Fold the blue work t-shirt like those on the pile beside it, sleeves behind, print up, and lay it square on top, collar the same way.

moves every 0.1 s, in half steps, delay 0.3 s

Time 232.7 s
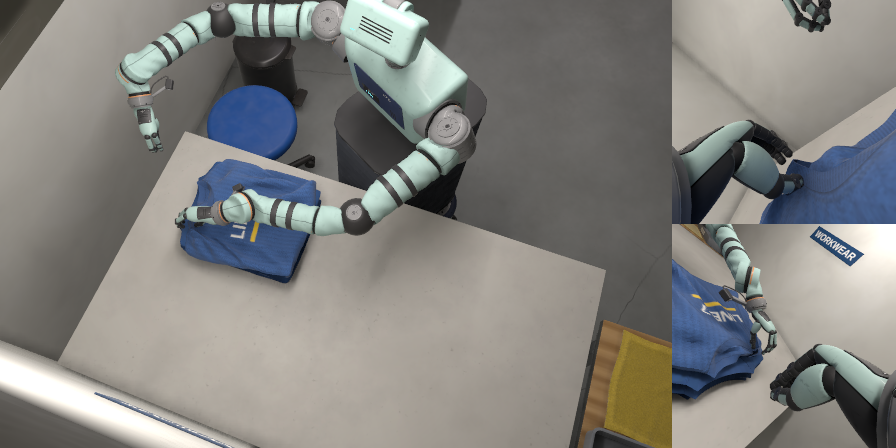C567 R372838452505597475516474405000t512535604i518542605m503541605e414811537 L392862407453588497588547507031t512482604i518438605m503438605e505824396

hold
hold
L506496501
hold
hold
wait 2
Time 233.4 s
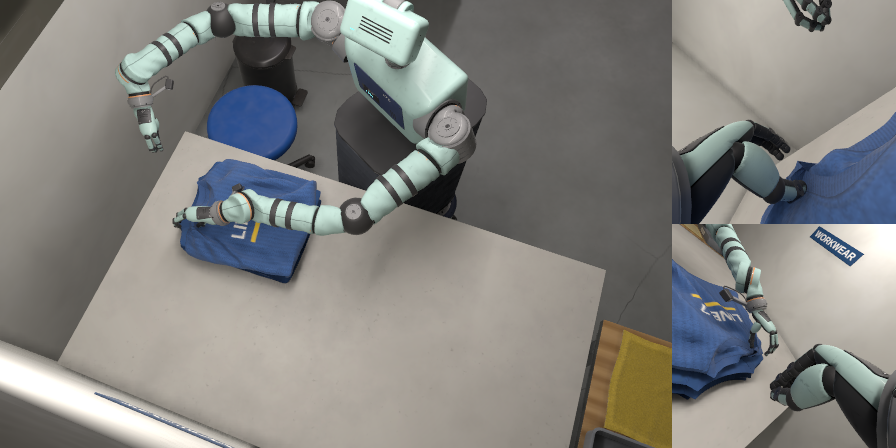C567 R372838452505597475516474405000t512535604i518542605m503541605e414811537 L392862406453588497588547507039t512486604i518434605m503435605e506824395

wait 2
L505490503501498498500
L505482503500498496500
L504472502499498493500
L505466503501498489500
L505462503501496487500e485456508
L505462503501496485500
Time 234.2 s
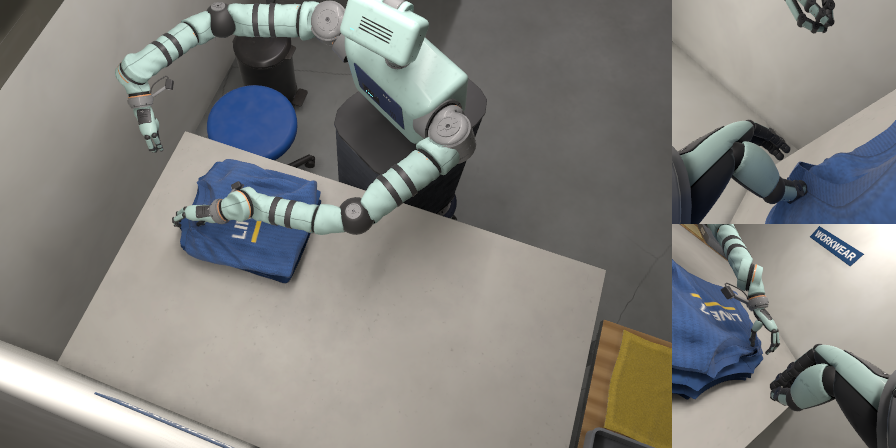C567 R372838452505597475516474405000t512535604i518542605m503541605e414811537 L392859407456590496589544508039t512487604i518434605m503435605e505821395

L506466505501494483500
L507470508501494483500
L508472511503492484500
L507474512504490482500
L508476515502490481500
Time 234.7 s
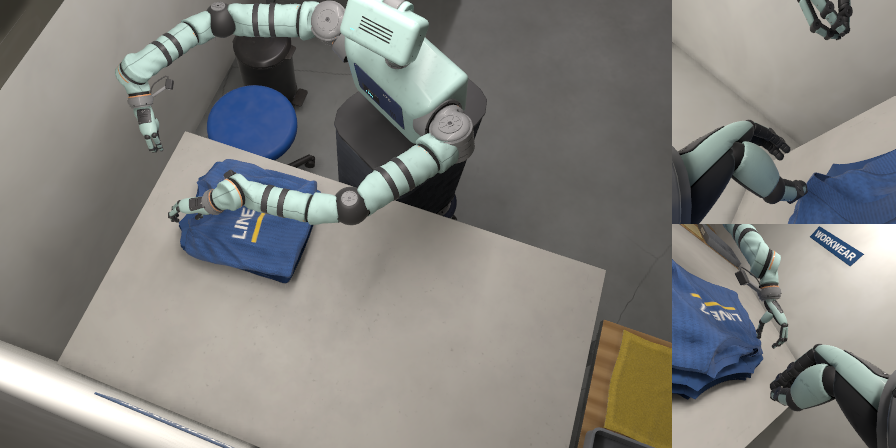C567 R372838452505597475516474405000t512535604i518542605m503541605e414811537 L393851408470595496594530513039t512487604i518434605m503435605e501811398

L509478518502490481500
L511480519504486482500
L511482519504486482500
L511488519503488484500
L509492518504488486500
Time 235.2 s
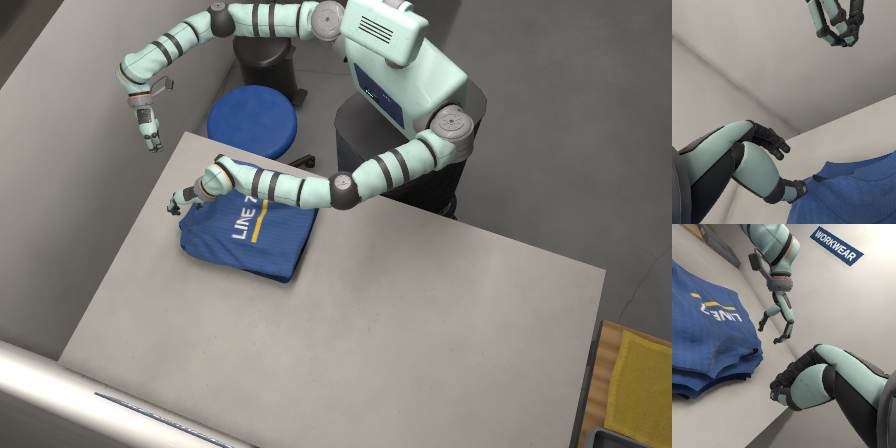C567 R372838452505597475516474405000t512535604i518542605m503541605e414811537 L395845412487599497596513524039t512487604i518434605m503435605e497805406

L508492515504490491500
L508496511503494495500
L509496504500496496500
hold
L506496501
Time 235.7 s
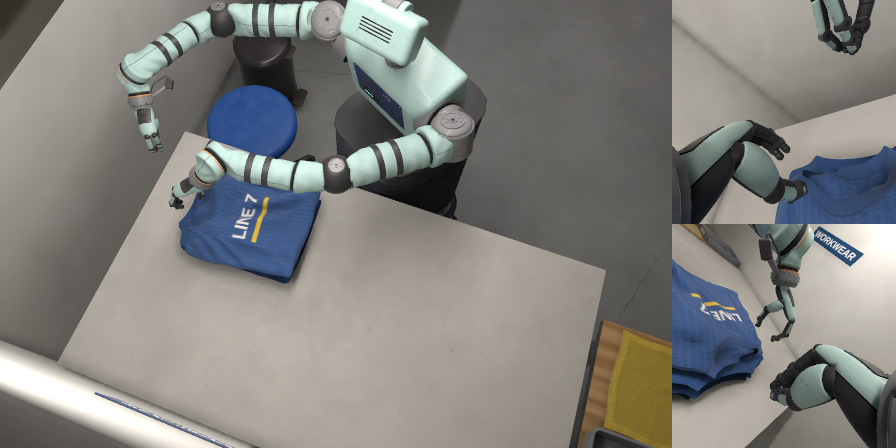C567 R372838452505597475516474405000t512535604i518542605m503541605e414811537 L396844416499600500594501533039t512487604i518434605m503435605e493802414

hold
Lt500503500i500498500m500497500
L513496501502496501500t500505500i500495500m500495500
L522494504500492500500t500505500
L532494506501488498500
L542494509502484496500
L550494510503480495500
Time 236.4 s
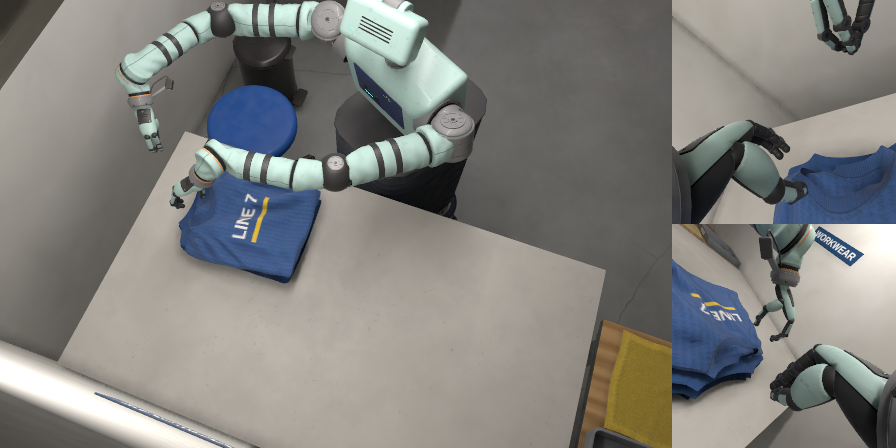C567 R372838452505597475516474405000t512535604i518542605m503541605e414811537 L397844416500600500593500536045t512490604i518431605m503431605e494802412

L556494513503476495500
L558494514504474495500e516476476
L556494513504474495500
L556494513504474495500
L556496513504474495500
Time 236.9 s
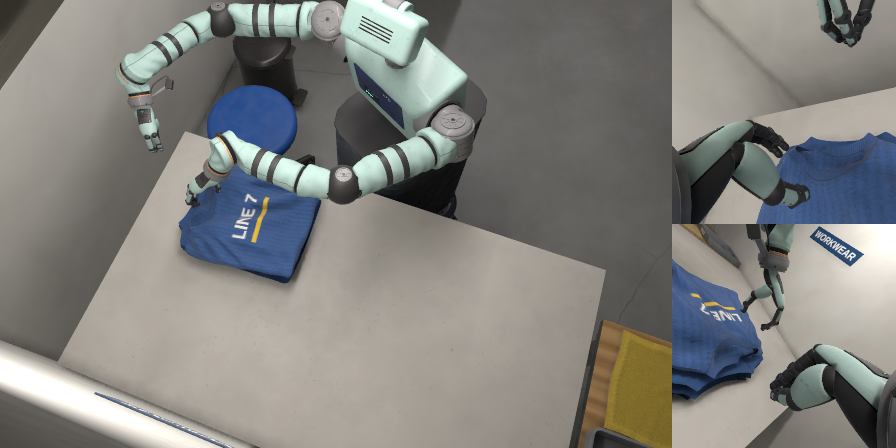C567 R372838452505597475516474405000t512535604i518542605m503541605e414811537 L409843419503600502585496552049t512492604i518429605m503430605e499797402

L557496511503474495500
L554496512503474495500
L554496512504474495500
L555496510504474495500
L552496511504474495500
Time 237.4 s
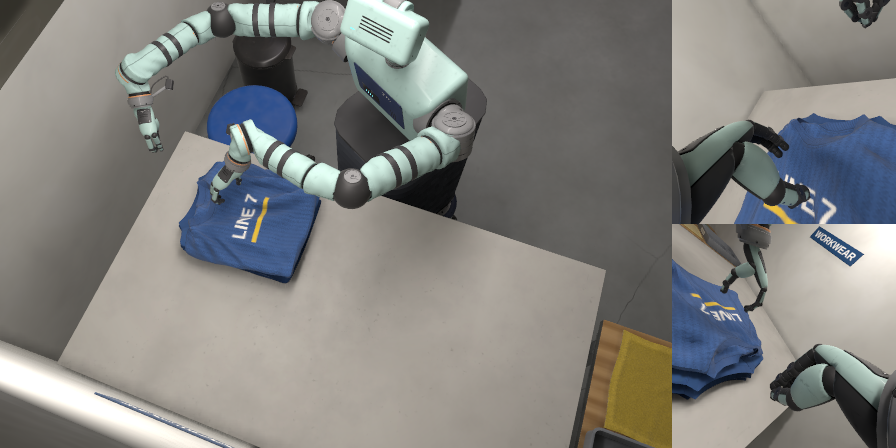C567 R372838452505597475516474405000t512535604i518542605m503541605e414811537 L424843423505600506569492572049t512492604i518429605m503430605e503790398

L552496511504472495500
L551498513504474495500
L551500513504474497500
L552500511504474497500
L550502510504474497500
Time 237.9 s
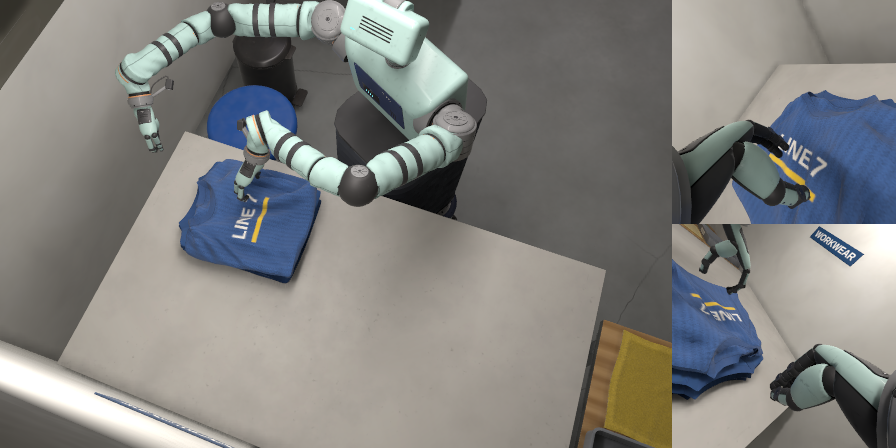C567 R372838452505597475516474405000t512535604i518542605m503541605e414811537 L438843426505599511549488586049t512492604i518429605m503430605e507782397

L550504510504474497500
L549506512505474498500
L548506511505474498500
L548508511504474497500e507464519
L548508511504474497500e508456526
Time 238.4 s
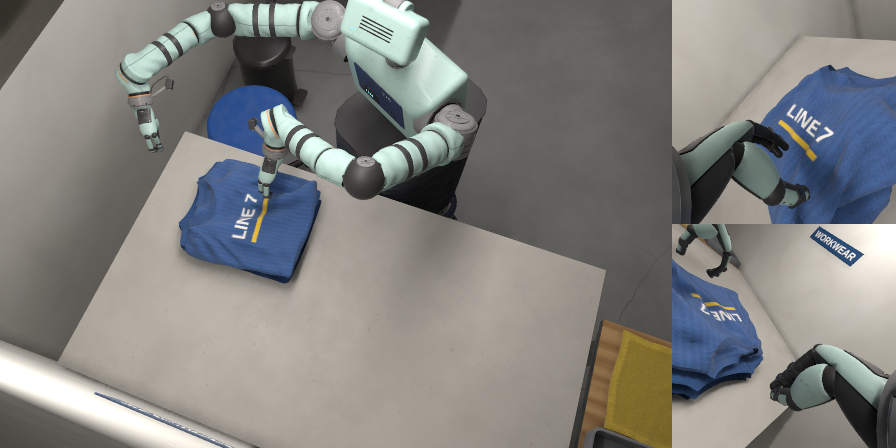C567 R372838452505597475516474405000t512535604i518542605m503541605e414811537 L451845430503599516527484595049t512492604i518429605m503430605e510775397

L548508511504474497500e510442540
L542508509503476499500e511436552
L536506508503480499500e507450550
L526504506503486499500e504468537
L519500502502490501500e503480526
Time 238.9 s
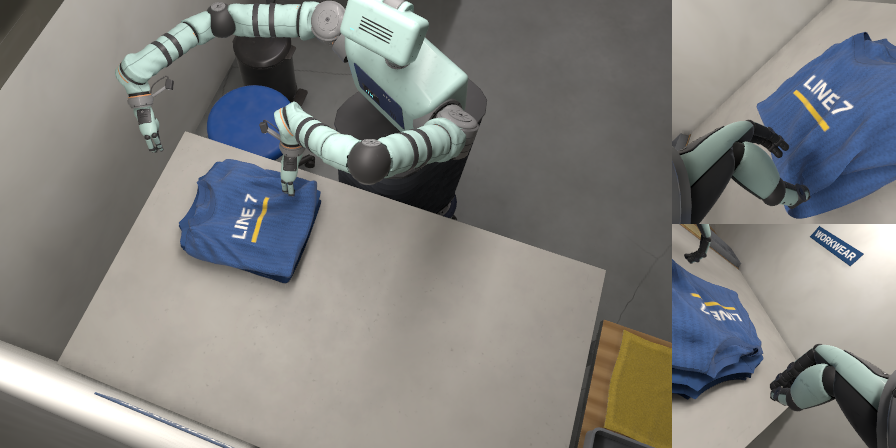C567 R372837452505597475516474405000t512535604i518542605m503541605e414811537 L463848433500598520502480598049t512492604i518429605m503430605e513761406

L511500501e500492513
L506498501
hold
hold
hold
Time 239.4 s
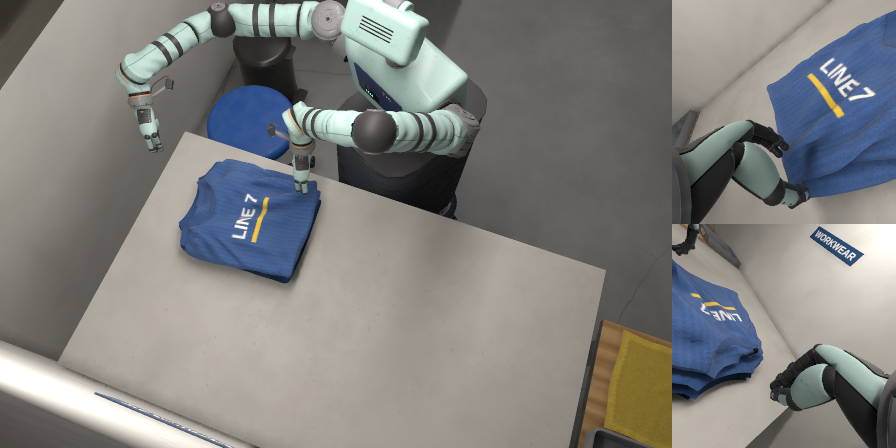C567 R372838452505597475516474405000t512535604i518542605m503541605e414811537 L468849434498598521492479597049t512492604i518429605m503430605e514755413

hold
L501498498
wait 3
L506500501500496500500t500499500i500501500m500501500e496500509
L509504500500490500500e495494520
L512508499500486500500e493492530
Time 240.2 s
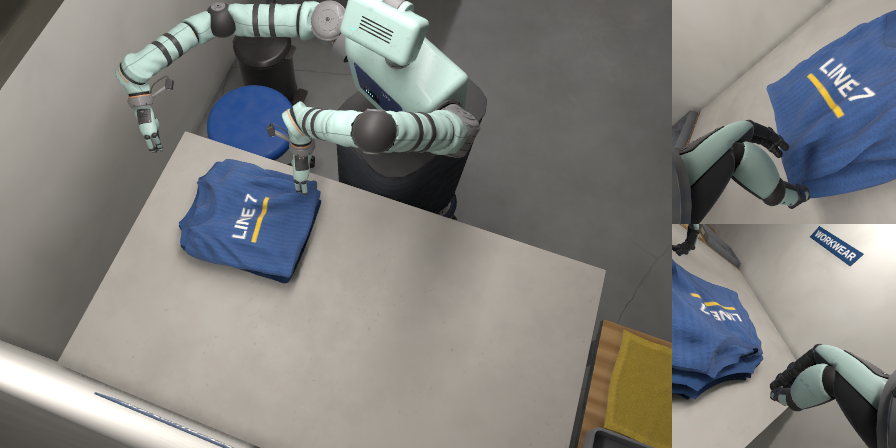C567 R372838452505597475516474405000t512535604i518542605m503541605e414811537 L468849434498598521492479597049t512492604i518429605m503430605e514755413

L513512500498482499500e492490536
L515516501499482497500e489494537
L513520500501486498500e488498534
L510522498500492500500e486506524
L507524499e485512513
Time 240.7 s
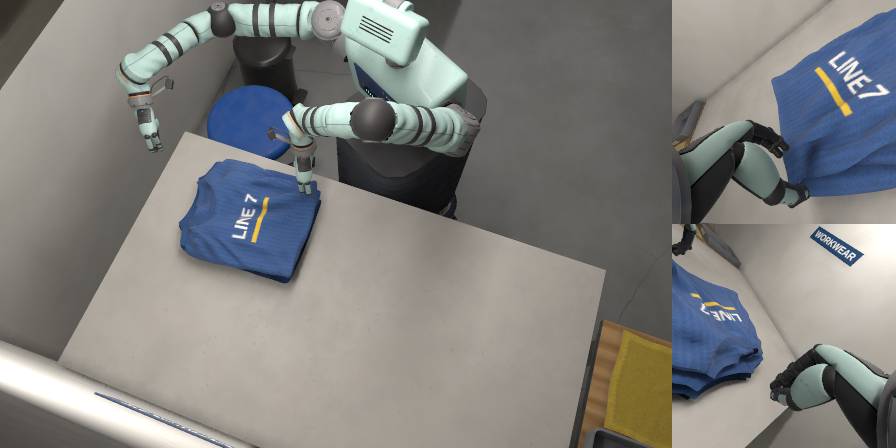C567 R372838452505597475516474405000t512535604i518542605m503541605e414811537 L470852434496598520481480596048t512491604i518430605m503431605e513752421

L505522498e485514508
L503520499e486512507
L503514499e488512506
L504510500
hold
